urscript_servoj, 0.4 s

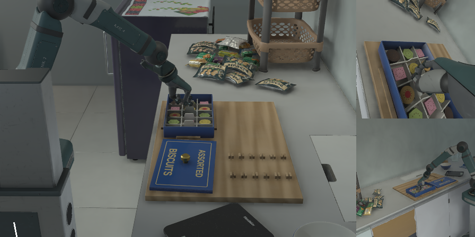R joints 59 15 115 22 0, 328 -422 53, -8 13 -99, 51 -85 -16, 0, tips 33 78 95, 29 110 121, 5 41 64. Torso joints 535. Base. Camera -1228 -470 783, 90 3 -44, 2 -100 -1
servoj([1.0342, 0.2548, 2.0044, 0.3923, -0.0025])
rq_move(255)
set_thumb([0.033, 0.078, 0.095])
set_index([0.029, 0.110, 0.121])
set_middle([0.005, 0.041, 0.064])
set_torso([0.535])
set_base([0.000, 0.000, 0.0000])

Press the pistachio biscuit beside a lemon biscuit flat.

servoj([1.0452, 0.2133, 1.9666, 0.4725, -0.0047])
set_index([0.029, 0.109, 0.121])
set_middle([0.005, 0.041, 0.063])
set_base([0.000, 0.000, 0.0005])
